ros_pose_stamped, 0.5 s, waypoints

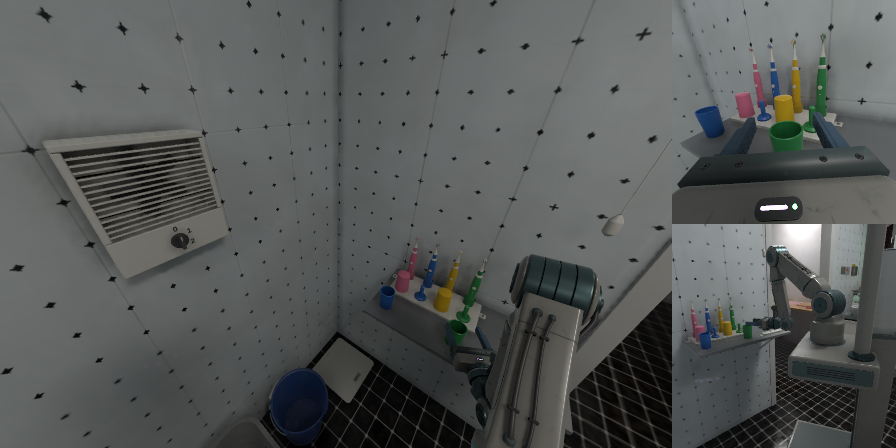R 520 -160 106, 100 1 -1, 1 -100 0, 80. Base. Camera 13 164 734, 86 13 -48, 15 -99 0
pose: {position: {x: 0.5200, y: -0.1596, z: 0.1061}, orientation: {x: -0.710, y: -0.004, z: -0.704, w: 0.006}}
gripper: {position: 0.0804}
base: {forward: 0.0000, left: 0.0000, turn_left: 0.000}

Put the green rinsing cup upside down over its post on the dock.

pose: {position: {x: 0.5481, y: -0.1595, z: 0.0476}, orientation: {x: -0.710, y: -0.004, z: -0.704, w: 0.006}}
base: {forward: 0.0001, left: 0.0000, turn_left: 0.000}
